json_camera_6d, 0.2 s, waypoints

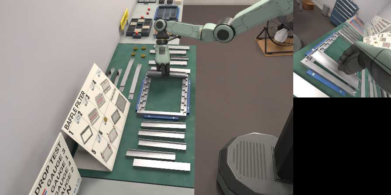R 109 -139 1485, 8 73 68, -9 69 -72, 0, tips 20 48 148, 30 65 150, 8 63 149, -14 52 67. Base. Camera 976, -6 -74 -67
{"arm": {"position": [0.109, -0.139, 1.485], "rotation": [0.993, 0.008, -0.119, -0.092, 0.688, -0.720], "gripper": 0.000, "thumb": [0.020, 0.048, 0.148], "index": [0.030, 0.065, 0.150], "middle": [0.008, 0.063, 0.149], "ring": [-0.014, 0.052, 0.067]}, "base": [0.000, 0.000, 0.000]}

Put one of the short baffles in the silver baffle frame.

{"arm": {"position": [0.110, -0.129, 1.492], "rotation": [0.994, -0.025, -0.106, -0.059, 0.696, -0.716], "gripper": 0.000, "thumb": [0.020, 0.057, 0.145], "index": [0.030, 0.061, 0.148], "middle": [0.008, 0.059, 0.147], "ring": [-0.014, 0.052, 0.067]}, "base": [0.000, 0.000, 0.000]}
